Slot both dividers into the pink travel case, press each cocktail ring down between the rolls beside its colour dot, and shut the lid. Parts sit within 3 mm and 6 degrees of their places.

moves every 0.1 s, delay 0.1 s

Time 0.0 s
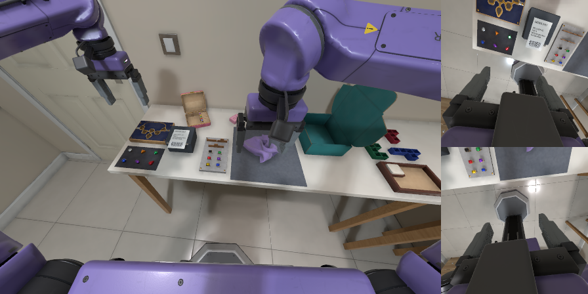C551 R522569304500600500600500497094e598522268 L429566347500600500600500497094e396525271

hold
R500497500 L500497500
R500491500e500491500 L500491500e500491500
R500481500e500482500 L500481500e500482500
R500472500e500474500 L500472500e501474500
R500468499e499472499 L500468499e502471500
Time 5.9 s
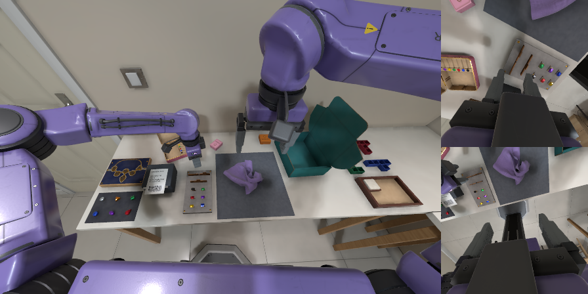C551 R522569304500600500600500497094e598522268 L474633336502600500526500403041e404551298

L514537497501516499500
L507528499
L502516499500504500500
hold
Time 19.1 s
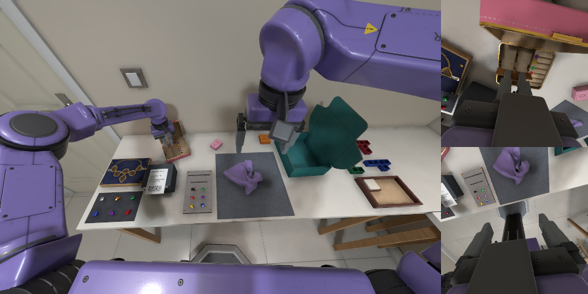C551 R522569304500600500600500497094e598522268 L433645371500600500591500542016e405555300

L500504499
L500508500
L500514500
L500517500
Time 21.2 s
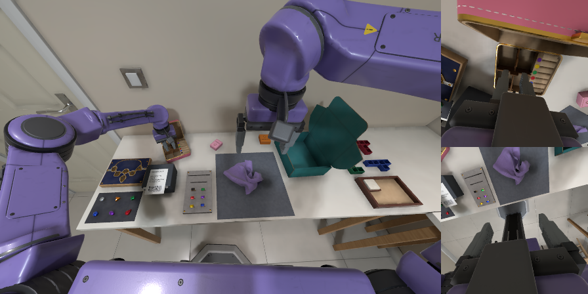C551 R522570304500600500600500497094e598522268 L434650370500600500591500541025e405558301

L527456462500507500500e487465479
L534468451500508501505e488468478
L539480445500509501500e492472481
L541489443500509500500e496476484
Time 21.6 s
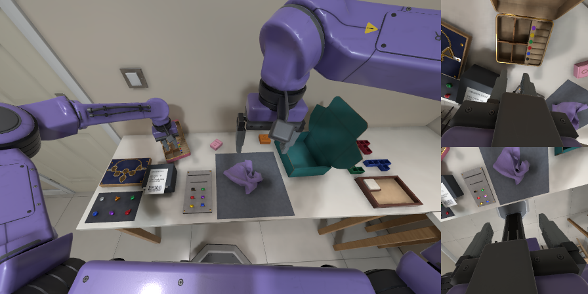C551 R522569304500600500600500497094e598522268 L443635358500600501594500534030e401547294

L542495441500509500500e500479488
L542498441500509500500e504481491
L542500440500509500500e508482494
L542501441500509500500e513483496
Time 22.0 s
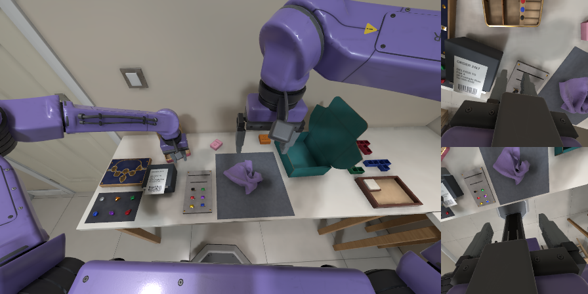C551 R522570304500600500600500497094e598522268 L457634338499600502597500524030e401539290

L542503441500509500500e517484499
L541507442500509500500e523487503
L540515443500509500500e529490508
L535525450500509500500e533497514
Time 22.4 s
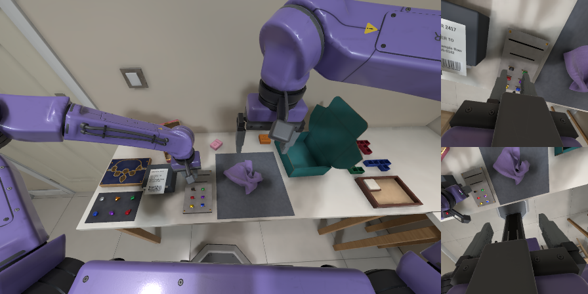C551 R522569304500600500600500497094e598522268 L470635319499600503599501514030e406533289

L527536461500508499500e534505519
L518538475500506499500e529511520
L509534487e521513517
L504523495e512511511
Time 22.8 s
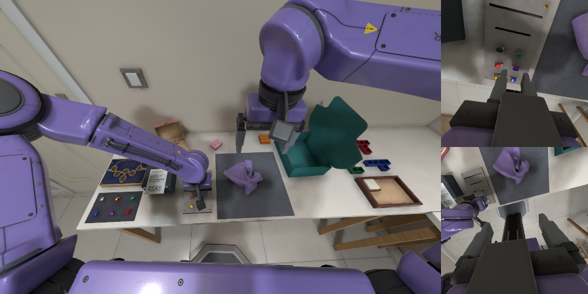C551 R522569304500600500600500497094e598522268 L479646306499600503600501505030e417533294

hold
hold
hold
L500500500
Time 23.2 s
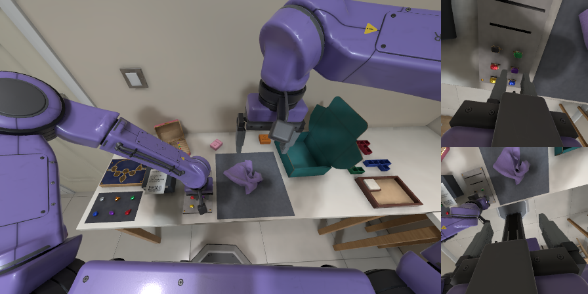C551 R522569304500600500600500497094e598522268 L480650306500600503600500505030e421536297

hold
L500501500500501500494
L500505499
L500510498
L500514498
